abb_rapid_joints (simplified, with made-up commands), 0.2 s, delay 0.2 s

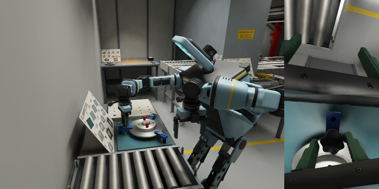R joints 110 24 -80 75 83 -97 -133, 595 -149 80, 1 0 -100, 5 -100 0, 51. L joints 151 55 -111 113 -68 92 -50, 438 279 199, 0 0 -100, -97 23 0, 110. Torso joints 426. Base. Camera 886 806 622, -37 -86 -34, -92 40 -1
T_ROB_R: MoveAbsJ [110.3,24.4,-79.6,74.8,83.5,-97.1,-133.2], v10, fine, tool0;
T_ROB_R: g_MoveTo 51.1;
T_ROB_L: MoveAbsJ [151.3,55.3,-111.2,112.6,-67.7,91.7,-49.5], v10, fine, tool0;
T_ROB_L: g_MoveTo 110.0;
Set_torso [426.1];
Set_base [0.0,0.0,0.0];

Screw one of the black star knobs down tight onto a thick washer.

T_ROB_R: MoveAbsJ [110.3,24.3,-79.6,74.8,83.4,-97.0,-133.3], v10, fine, tool0;
T_ROB_R: g_MoveTo 24.2;
Set_base [0.0,-0.1,0.0];
